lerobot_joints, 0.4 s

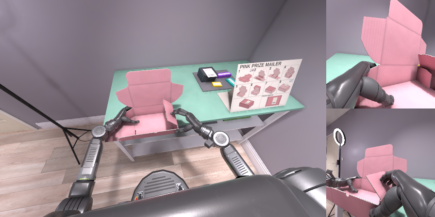R joints -19 26 -1 121 94 -29 -32, 364 -130 891, 33 79 -52, 80 6 60, 84, tips 15 -5 124, 21 94 125, 4 95 125, -13 95 122, -27 93 108. L joints 9 13 -8 88 88 -41 -25, 495 79 825, 15 -85 -50, -91 8 -41, 74, tips 25 -3 123, 21 -92 126, 4 -92 126, -12 -93 122, -27 -95 107. Torso joints 305. Base. Head -10 50. Camera 77 -14 1390, 61 -11 -78, -17 -98 0
{"right_j1.pos": -19.4, "right_j2.pos": 25.7, "right_j3.pos": -1.4, "right_j4.pos": 121.3, "right_j5.pos": 94.0, "right_j6.pos": -29.1, "right_j7.pos": -32.0, "right_grip.pos": 87, "right_thumb_x.pos": 15.2, "right_thumb_y.pos": -4.6, "right_thumb_z.pos": 123.7, "right_index_x.pos": 21.0, "right_index_y.pos": 93.7, "right_index_z.pos": 125.2, "right_middle_x.pos": 4.2, "right_middle_y.pos": 95.0, "right_middle_z.pos": 124.9, "right_ring_x.pos": -12.7, "right_ring_y.pos": 95.2, "right_ring_z.pos": 121.6, "right_little_x.pos": -26.9, "right_little_y.pos": 92.7, "right_little_z.pos": 107.8, "left_j1.pos": 8.9, "left_j2.pos": 13.5, "left_j3.pos": -8.3, "left_j4.pos": 87.8, "left_j5.pos": 87.7, "left_j6.pos": -41.4, "left_j7.pos": -25.0, "left_grip.pos": 77, "left_thumb_x.pos": 25.2, "left_thumb_y.pos": -2.9, "left_thumb_z.pos": 123.2, "left_index_x.pos": 21.3, "left_index_y.pos": -91.9, "left_index_z.pos": 125.6, "left_middle_x.pos": 4.4, "left_middle_y.pos": -91.8, "left_middle_z.pos": 125.6, "left_ring_x.pos": -12.3, "left_ring_y.pos": -93.0, "left_ring_z.pos": 121.5, "left_little_x.pos": -27.2, "left_little_y.pos": -94.6, "left_little_z.pos": 107.2, "t1.pos": 305.5, "forward.pos": 0.0, "left.pos": 0.0, "turn_left.pos": 0.0, "pan.pos": -10.0, "tilt.pos": 50.0}

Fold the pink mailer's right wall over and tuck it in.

{"right_j1.pos": -12.2, "right_j2.pos": 26.3, "right_j3.pos": -6.0, "right_j4.pos": 131.1, "right_j5.pos": 46.6, "right_j6.pos": -43.8, "right_j7.pos": 4.7, "right_grip.pos": 73, "right_thumb_x.pos": 15.0, "right_thumb_y.pos": 0.8, "right_thumb_z.pos": 124.6, "right_index_x.pos": 21.0, "right_index_y.pos": 95.2, "right_index_z.pos": 125.2, "right_middle_x.pos": 4.0, "right_middle_y.pos": 94.8, "right_middle_z.pos": 125.2, "right_ring_x.pos": -12.7, "right_ring_y.pos": 95.3, "right_ring_z.pos": 121.6, "right_little_x.pos": -27.6, "right_little_y.pos": 96.0, "right_little_z.pos": 106.3, "left_j1.pos": 8.3, "left_j2.pos": 12.4, "left_j3.pos": -8.1, "left_j4.pos": 86.3, "left_j5.pos": 88.9, "left_j6.pos": -41.3, "left_j7.pos": -28.4, "left_grip.pos": 90, "left_thumb_x.pos": 10.7, "left_thumb_y.pos": 9.8, "left_thumb_z.pos": 120.4, "left_index_x.pos": 21.4, "left_index_y.pos": -92.1, "left_index_z.pos": 125.6, "left_middle_x.pos": 4.4, "left_middle_y.pos": -91.8, "left_middle_z.pos": 125.7, "left_ring_x.pos": -12.3, "left_ring_y.pos": -92.9, "left_ring_z.pos": 121.5, "left_little_x.pos": -28.0, "left_little_y.pos": -94.9, "left_little_z.pos": 106.5, "t1.pos": 304.5, "forward.pos": 0.1, "left.pos": 0.1, "turn_left.pos": 0.0, "pan.pos": -9.9, "tilt.pos": 50.0}
